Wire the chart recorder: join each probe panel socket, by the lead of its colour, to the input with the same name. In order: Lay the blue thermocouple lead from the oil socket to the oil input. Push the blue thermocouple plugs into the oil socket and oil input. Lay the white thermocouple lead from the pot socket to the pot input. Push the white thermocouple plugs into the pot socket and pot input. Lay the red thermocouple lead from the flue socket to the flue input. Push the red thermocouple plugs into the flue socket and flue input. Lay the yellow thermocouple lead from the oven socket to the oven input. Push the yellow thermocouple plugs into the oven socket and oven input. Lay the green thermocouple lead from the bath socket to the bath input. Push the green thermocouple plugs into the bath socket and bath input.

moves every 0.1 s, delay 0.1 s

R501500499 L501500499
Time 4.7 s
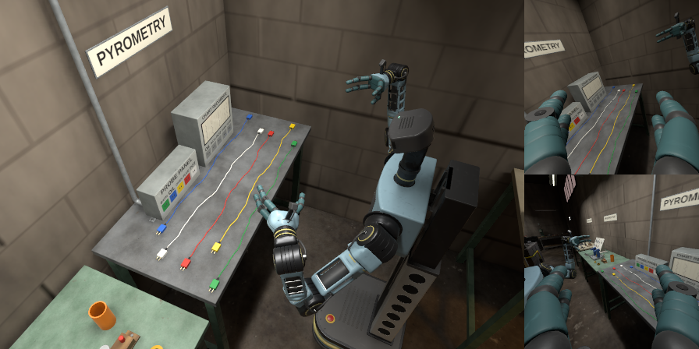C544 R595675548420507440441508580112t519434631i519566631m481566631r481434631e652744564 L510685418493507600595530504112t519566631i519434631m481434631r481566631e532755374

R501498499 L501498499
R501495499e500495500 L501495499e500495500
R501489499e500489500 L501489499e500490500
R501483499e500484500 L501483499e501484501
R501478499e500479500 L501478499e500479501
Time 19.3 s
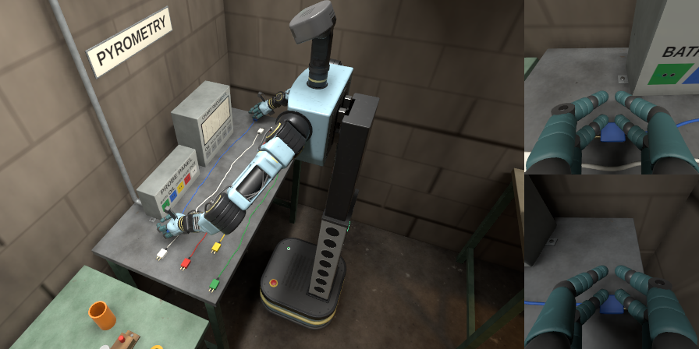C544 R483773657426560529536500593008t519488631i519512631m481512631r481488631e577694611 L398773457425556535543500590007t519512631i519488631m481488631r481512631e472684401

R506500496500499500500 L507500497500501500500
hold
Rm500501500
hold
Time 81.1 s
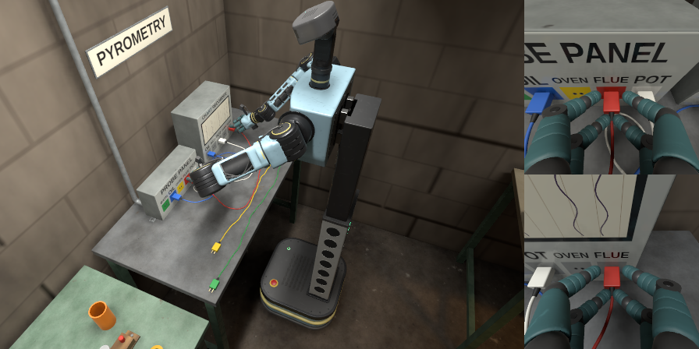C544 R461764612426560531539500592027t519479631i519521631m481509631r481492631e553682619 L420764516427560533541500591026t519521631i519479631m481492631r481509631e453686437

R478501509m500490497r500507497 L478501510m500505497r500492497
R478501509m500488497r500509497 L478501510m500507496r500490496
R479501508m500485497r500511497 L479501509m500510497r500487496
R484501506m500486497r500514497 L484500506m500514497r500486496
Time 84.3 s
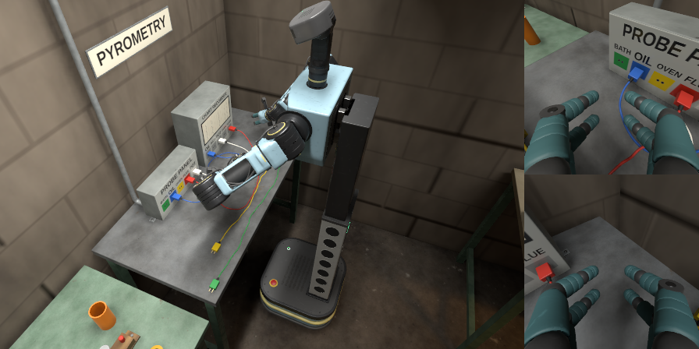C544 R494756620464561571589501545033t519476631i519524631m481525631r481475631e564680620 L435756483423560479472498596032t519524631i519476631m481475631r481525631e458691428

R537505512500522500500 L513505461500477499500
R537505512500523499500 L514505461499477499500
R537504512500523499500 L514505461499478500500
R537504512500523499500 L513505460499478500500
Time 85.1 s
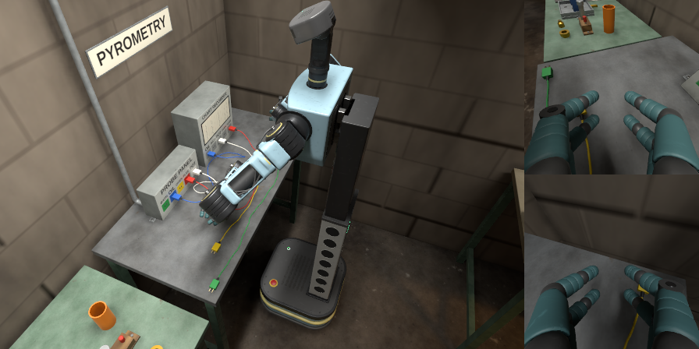C544 R521760630505561579600501493033t519476631i519524631m481525631r481475631e568680620 L445760455446561442426499567032t519524631i519476631m481475631r481525631e465694418

R535515510500521500500e499500500 L513516465500479500500
R529515508500518500500 L511516470500482500500
R523513506500514499500 L509514477500486499500
R514508503500509499500 L506508486500492500500
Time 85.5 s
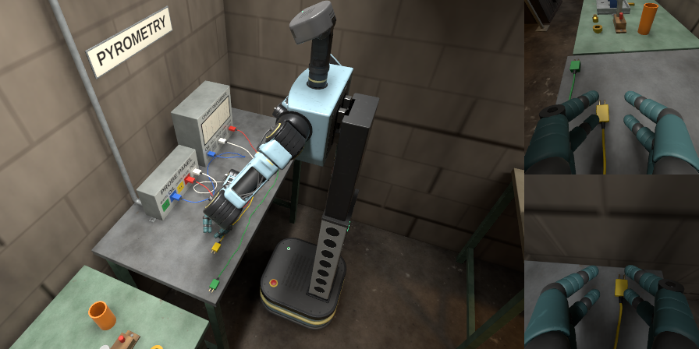C544 R533765634525561575595501468033t519476631i519524631m481525631r481475631e569679620 L450765442463561430411499546032t519524631i519476631m481475631r481525631e468695413

L503504493500496500500
hold
hold
hold
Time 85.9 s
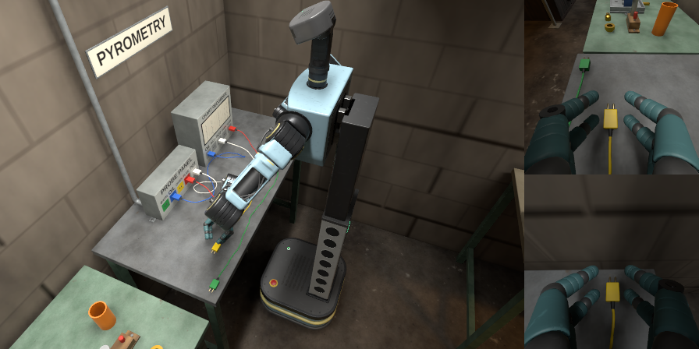C544 R537767634531561573592500461033t519476631i519524631m481525631r481475631e568680620 L451767439468561428408499540032t519524631i519476631m481475631r481525631e469695412

L501499500
R500501499 L501500500
R501506500 L501505500500501500500
R502511500499500501500 L502511500500502499500
R503516500 L502516500
R502519499 L502517500
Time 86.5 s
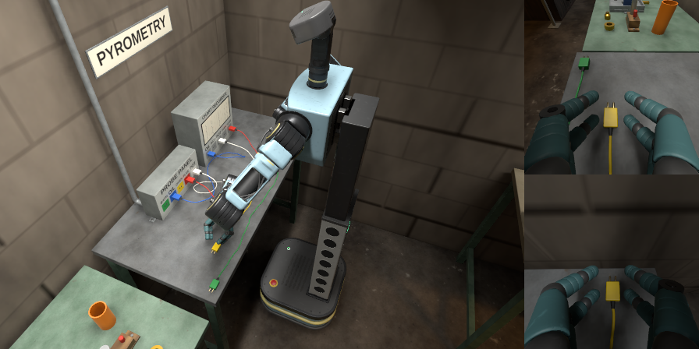C544 R537769635531561573592500461033t519476631i519524631m481525631r481475631e568681619 L451769439468562428409500541032t519524631i519476631m481475631r481525631e469696413

R502518499 L501516500
R501514499 L501512500
R501507499 L501507499
L501503499
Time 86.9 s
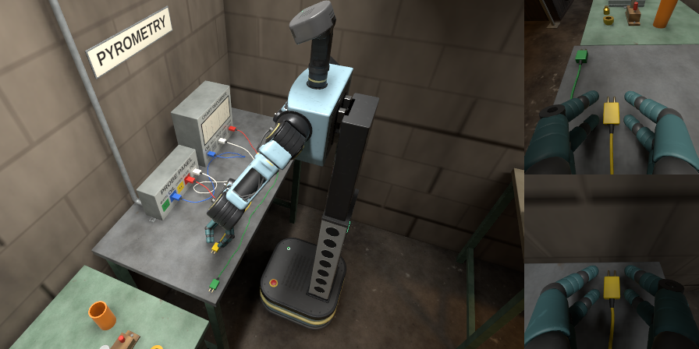C544 R537775635531562572592500460033t519476631i519524631m481525631r481475631e566684618 L452775439468561428409500541032t519524631i519476631m481475631r481525631e470698415

L501501499
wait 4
L500500500
hold
hold
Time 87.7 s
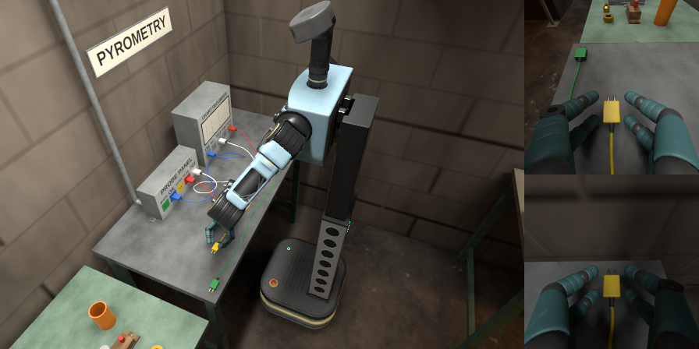C544 R537776635531562572592500461033t519476631i519524631m481525631r481475631e566685618 L452776439468562428409500541032t519524631i519476631m481475631r481525631e470698415

hold
Lm500508500r500492500
Lm500520495r500480495
Lm500524491r500476491
Lm500523490r500477490
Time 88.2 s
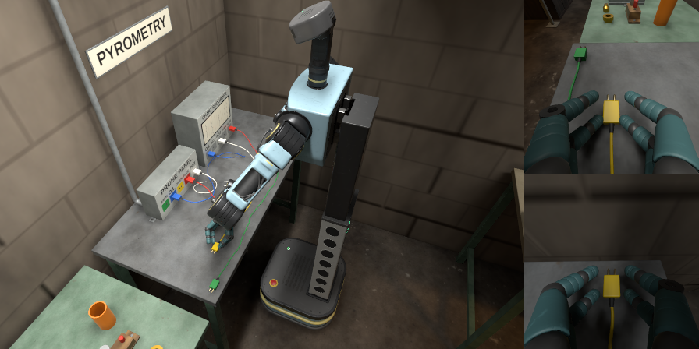C544 R537776635531562572592500461033t519476631i519524631m481525631r481475631e566685618 L451776439468562428409500541032t519524631i519476631m481482630r481518631e470699416

Lm500523490r500477490
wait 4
Rm500487501r500514500
Rm500476492r500524492
Rm500476491r500524491
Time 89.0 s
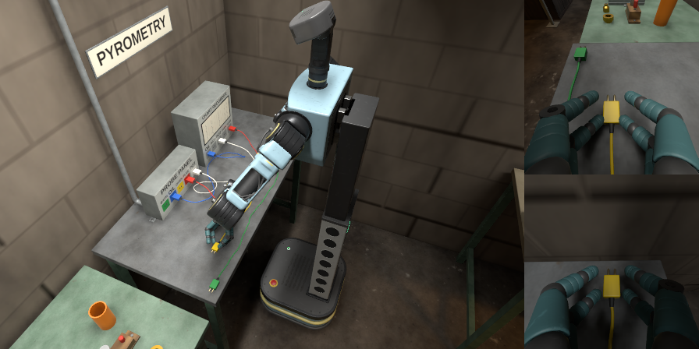C544 R537776635531562572592500461033t519476631i519524631m481519632r481481632e566685618 L451776439468562428409500541032t519524631i519476631m481482630r481518630e470699416

Rm500476490r500523490
Rm500477490r500523490
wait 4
R496492500500497500500 L497492502500504500500
R491484500500493500500 L494483505500508500500
R484474500500487500500 L488474509500513500500
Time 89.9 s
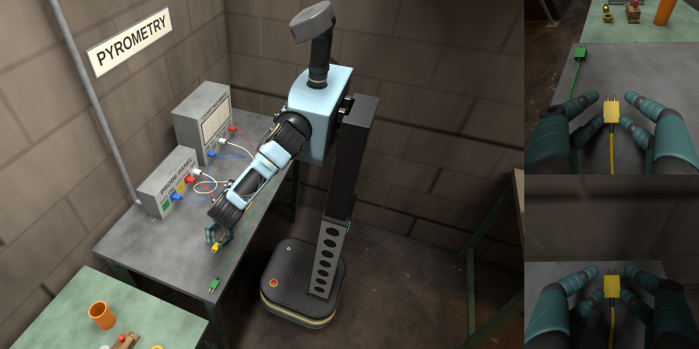C544 R537775635530562572592500461033t519476631i519524631m481518631r481483631e566685618 L451775439467562429409500542032t519524631i519476631m481482630r481518630e470698415

R478469500500483500500 L485470513500517501500
R472470498501480500500 L481471517500519501500
R466474497501479500500 L478475521500521500500
R462481494501478500500 L476481525500521500500
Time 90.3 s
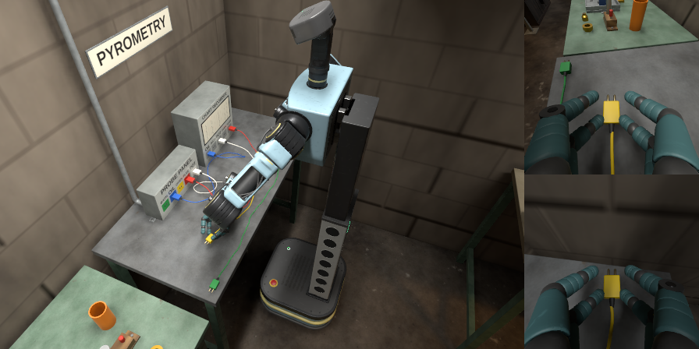C544 R529766635516562576598500479033t519476631i519524631m481518631r481483631e569679620 L446765444454562436419500558032t519524631i519476631m481482630r481518630e468693413

R458486492500478500500 L475486528500521500500
R456489490500478500500 L475489530500521501500
R456490489500478501500 L476490531500522501500
R457491487500478501500 L478491531500522500500
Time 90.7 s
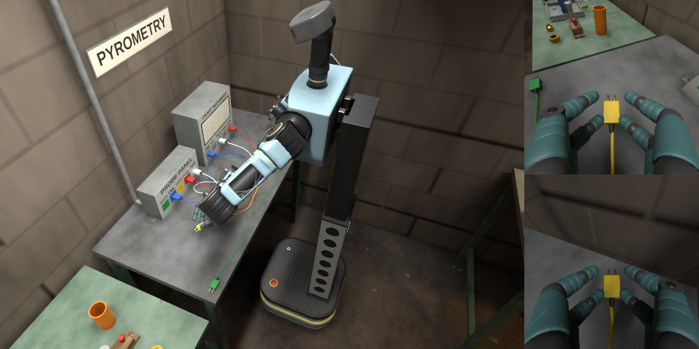C544 R514760632496562578600500505033t519476631i519524631m481518631r481483631e567678620 L436760454440562450436500577032t519524631i519476631m481482630r481518630e464690414

R458492484500478501500 L481492531500522500500
R459492480501478500500 L483493532500522500500e491491506
R461493477501478500500 L486494532500522501500
R462494474500478501500 L489495533501522500500
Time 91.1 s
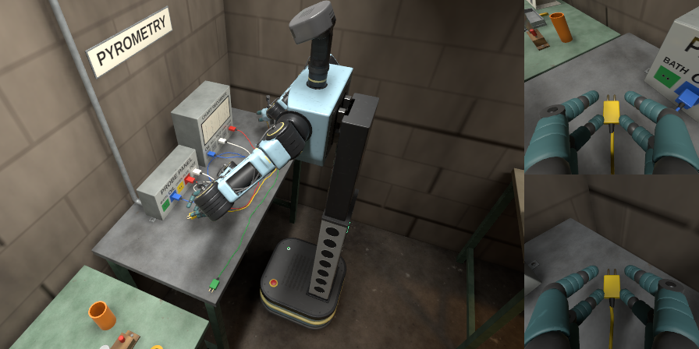C544 R499757627475562575595500532033t519476631i519524631m481518631r481483631e564679620 L429757466428562467459501591032t519524631i519476631m481482630r481518630e462688416

R463495471500478501500 L491495534501522500500
R464495468500478501500 L494496534501521500500
R465496465500478500500 L496496535500521500500
R465497463500478500500 L498497535500521500500
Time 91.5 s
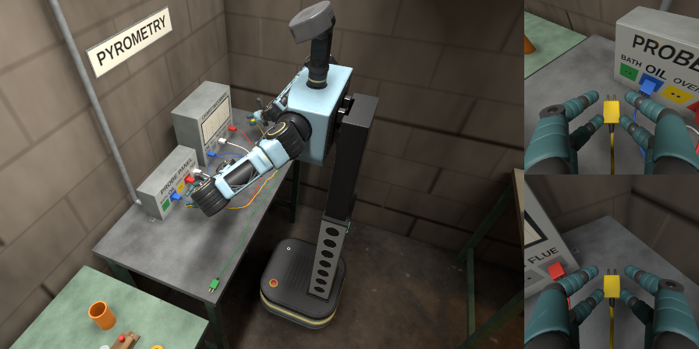C544 R484756617456562566583500555033t519476631i519524631m481518631r481483631e560681620 L424755478422562487484500599032t519524631i519476631m481482630r481518630e459686418

R465497462500478500500e481504497 L499497535500522500500
R466499464500478500500 L498499534501522500500
R467502467499478500500 L496503532501522500500
R468509477499478500500 L491510528501522500500
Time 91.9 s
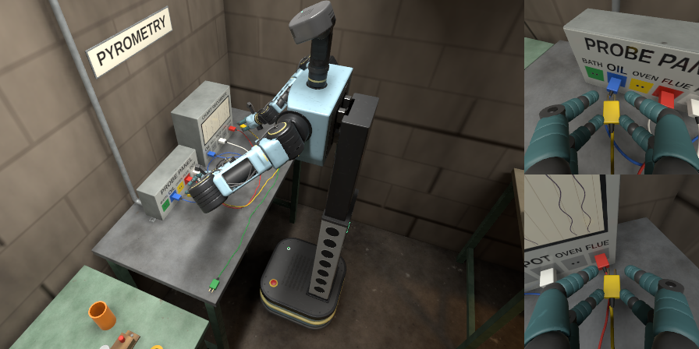C544 R471755604441562552566499575033t519476631i519524631m481518631r481483631e554683619 L423755491421561507510501599032t519524631i519476631m481482630r481518630e457684421

R470516487499479501500 L487515523500521500500
R476519496500483501500 L485518516500517500500
R484518501500487500500 L487517510500513500500
R492511502 L492511505
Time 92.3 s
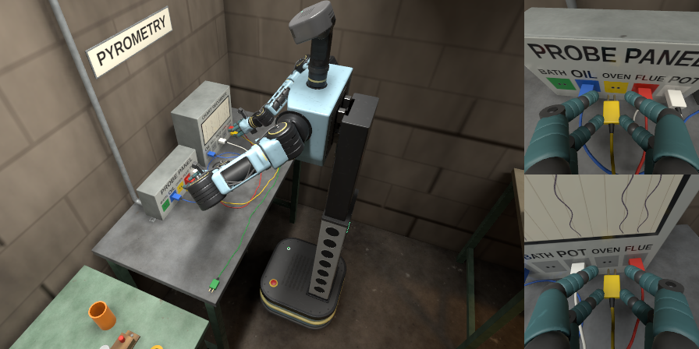C544 R460760597430562536545500589033t519476631i519524631m481518631r481483631e549684617 L419759501426561526534501594032t519524631i519476631m481482630r481518630e456684422

R497505502
hold
hold
hold
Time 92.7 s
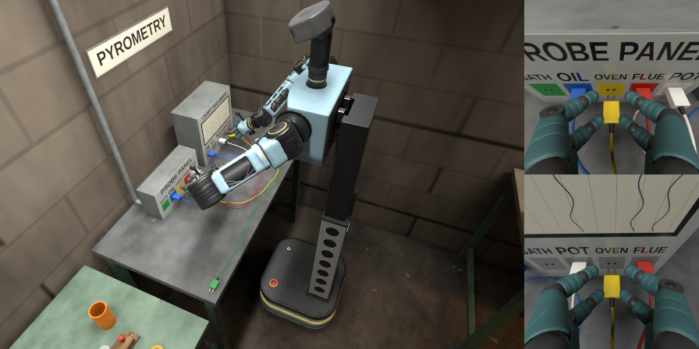C544 R458763598428562531539500592033t519476631i519524631m481518631r481483631e548685617 L417762502427561531540501592032t519524631i519476631m481482630r481518630e456684423

R498499501 L497500500501501499500
R496499502500499501500e494495501 L495500501
R494498502e491494501 L493500502
R495499502e491495500 L494500502
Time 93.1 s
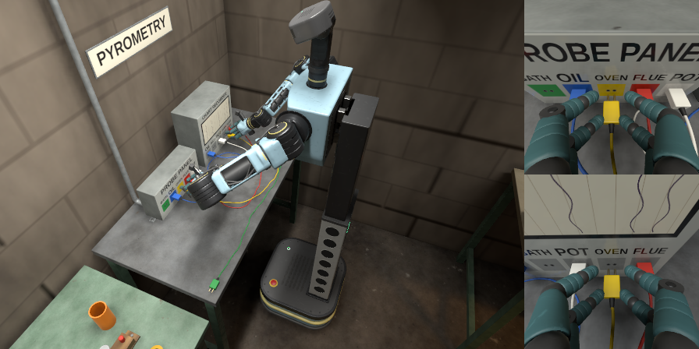C544 R457763598428562531539500592033t519476631i519524631m481518631r481483631e548684617 L416762503428562532541500591032t519524631i519476631m481482630r481518630e456684423

R495499502 L495500502
R495499502 L496499502
R495499502 L495499502
R495499502e492497499 L495499502
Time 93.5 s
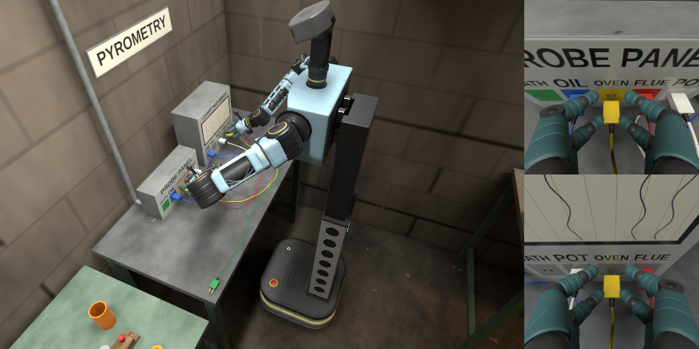C544 R455763599427562530539500592033t519476631i519524631m481518631r481483631e546683617 L414763503428562532541500591032t519524631i519476631m481482630r481518630e456684424

R494499503e490495500 L494499502
R493500503e490494500 L493499503
hold
hold
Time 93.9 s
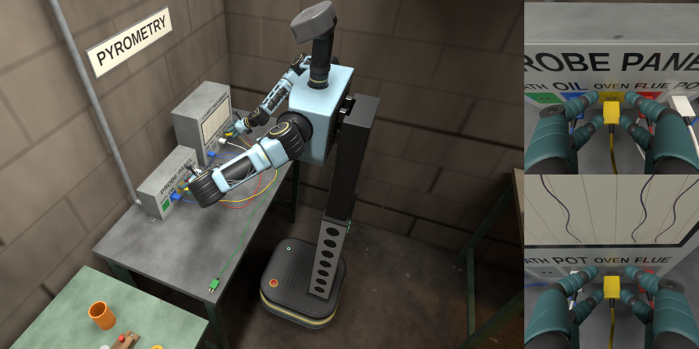C544 R454762600427562530539500592033t519476631i519524631m481518631r481483631e543682617 L413762504428562532541500591032t519524631i519476631m481482630r481518630e455683425

L497500501
hold
L497500501
Rm500483493r500518493 Lm500517493r500483493
R498499501m500494498r500506498 L498500501m500506498r500494498
R499499501t500499500i500501500m500501500r500499500 L499500500t500501500i500499500m500499500r500501500
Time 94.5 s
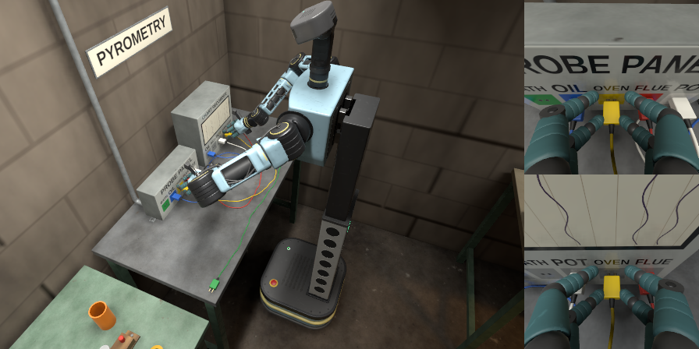C544 R453763600427562530539500592033t519476631i519524631m481518631r481483631e542681617 L412762504429562532541500591032t519524631i519476631m481482630r481518630e455683425

R500500500t500496500i500504500m500503500r500497500 L500500500t500504500i500496500m500497500r500503500
R502500499t500497500i500503500m500504500r500496500 L501500499t500502500i500497500m500497500r500503500
R506501497500500500500t500499500 L505501497i500498500
R510501496m500505500r500495500 L509501496
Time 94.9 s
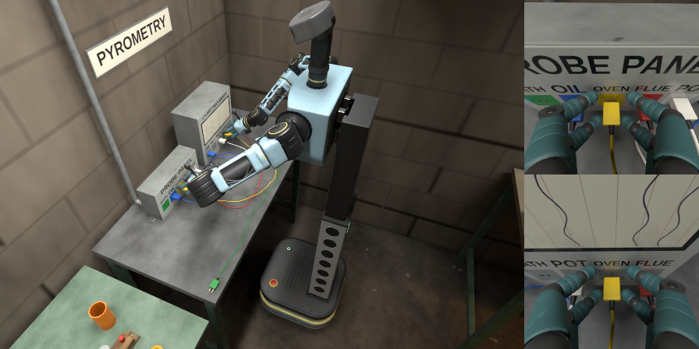C544 R453763600427562530539500592038t519473631i519527631m481521631r481480631e542681617 L412763504428562532541500591036t519527631i519475631m481479630r481521630e455683425

R512502495m500505500r500495500 L513502495m500496500r500504500
R513502495 L513502494m500495500r500505500
R509502497
L504501498
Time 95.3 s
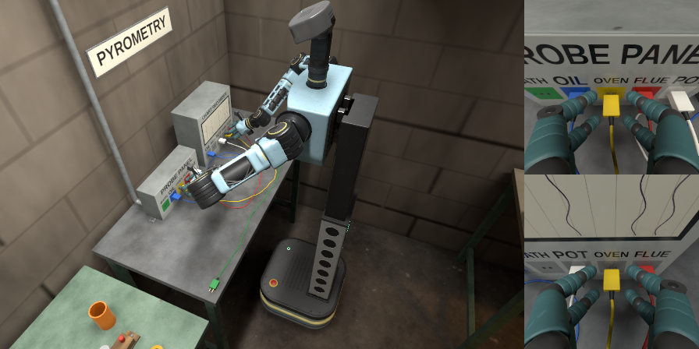C544 R456763599427562530539500592038t519473631i519527631m481526631r481474631e544682617 L415763503428562532541500591037t519527631i519474631m481476630r481524631e456684423

Rr500499500 Lm500498500
hold
hold
R501499499 Lt500494500i500505500m500509500r500492500
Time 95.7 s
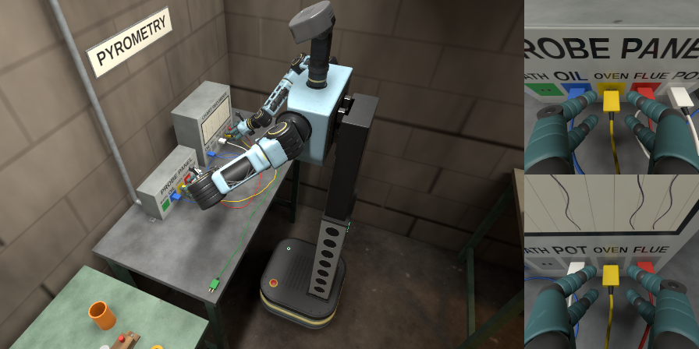C544 R457764599427562530539500592038t519473631i519527631m481527631r481473631e545682617 L416764503428562532541500591037t519527631i519474631m481473630r481526631e456684423

Lm500513501r500486501
Lt500496500m500513501r500486501
Lm500514499r500486499
hold
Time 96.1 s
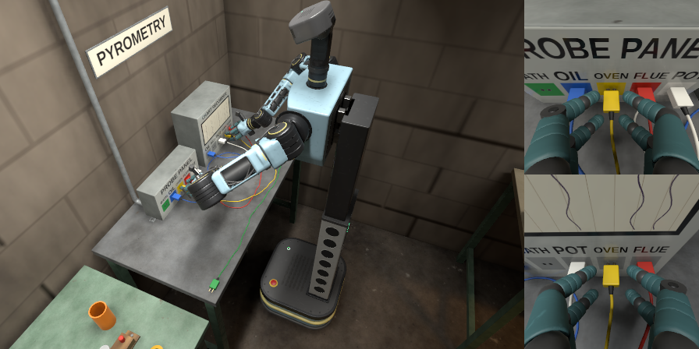C544 R457764598427562530539500592038t519473631i519527631m481527631r481473631e545682617 L416764503428562532541500591027t519521631i519478631m481483631r481516631e456684423

hold
Lm500505499r500494498
Lm500508498r500491497
Lm500511497r500489496
Lm500514496r500486495
Lm500516494r500484493
Lm500517492r500481491
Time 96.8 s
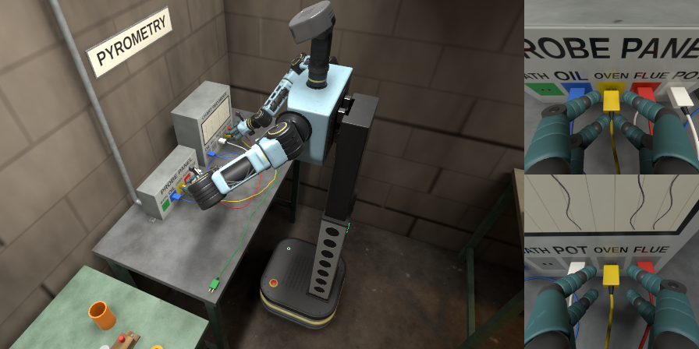C544 R457764598427562530539500592038t519473631i519527631m481527631r481473631e545682617 L416764502428562532541500591026t519521631i519478631m481492632r481510632e456684423

hold
Rt500506500i500494500m500493500r500507500
Rm500485500r500515500
Rm500485500r500515500
Rm500485499r500515499
hold
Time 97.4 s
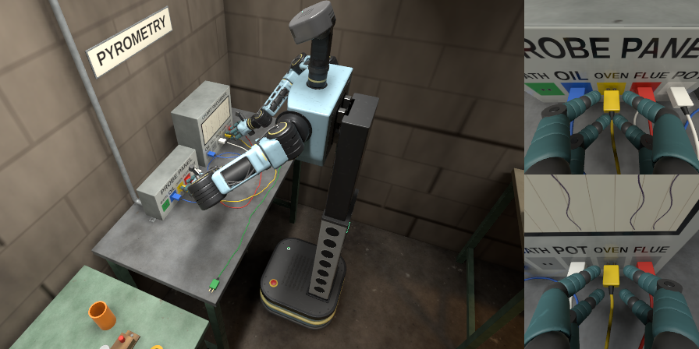C544 R457764598427562530539500592027t519479631i519522631m481516632r481484632e545682617 L416764502428562532541500591026t519521631i519478631m481492632r481509632e456684423

hold
Rm500495498r500507497
Rm500492497r500510496
Rm500489495r500512494
Rm500487494r500514493
Rm500485492r500517491
Rm500483491r500518490
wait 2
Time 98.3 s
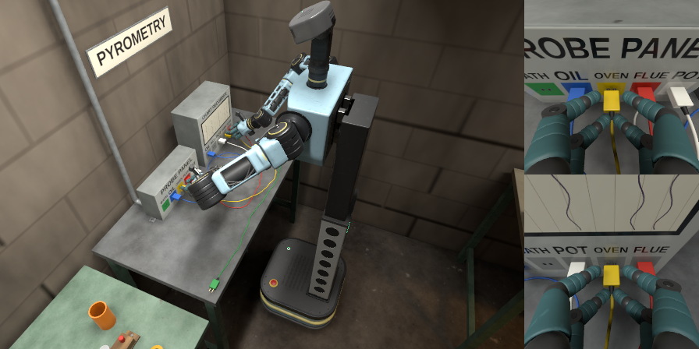C544 R457764598427562530539500592026t519479631i519521631m481509631r481491631e545682617 L416764502428562532541500591026t519521631i519478631m481492632r481509632e456684423

R497499501 L496500502
R492499503 L492500504
R488499505 L487500505
R484500507 L484500507
R481501508 L481501508
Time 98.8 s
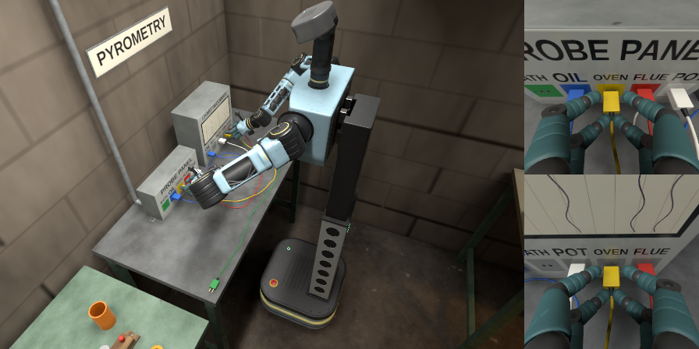C544 R456764599428562530539500592026t519479631i519521631m481509630r481491630e544682617 L415763503429562532541500591026t519521631i519478631m481492632r481509632e456684424

R479501509m500496500r500505499 L481502509
R478502510m500494500r500508499 L479502509m500504497r500495497e495497511
R479502510m500492500r500510499 L477502510m500506496r500493496e494496513
R478502510m500489499r500513498 Lm500509496r500491495e495496511
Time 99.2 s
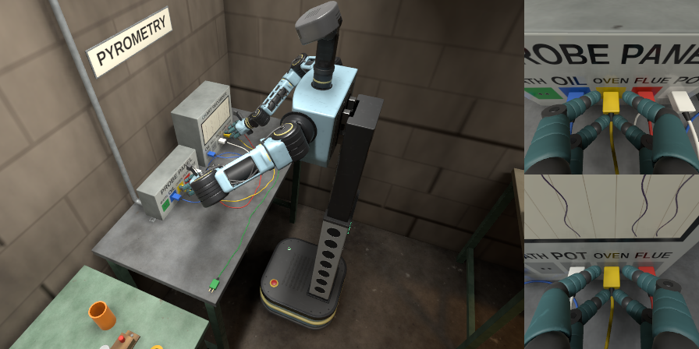C544 R455764599428563530538500592026t519479631i519521631m481509631r481491631e542682616 L414764503429563532541500591026t519521631i519478631m481491630r481509630e455684426

R479502509m500487498r500515497e492498498 L479501509m500512496r500489495
R484502508m500485496r500517494e494495500 L484501507m500514497r500487496
R489502506 L490500504m500511500r500486497
R494502503 L495500502
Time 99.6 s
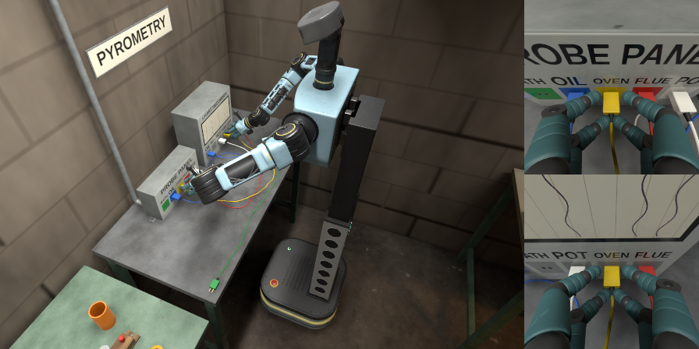C544 R455763599429564529538500592026t519479631i519521631m481509632r481491633e540681616 L414764503430563532541500591026t519521631i519478631m481491630r481509630e454683428

R499502501 L499501500
R502501500m500497496r500503496 L501501499m500503498r500496498
R503501499 L503501499m500505496r500493495
R503501499m500498496r500502496 L503501499m500507494r500491494
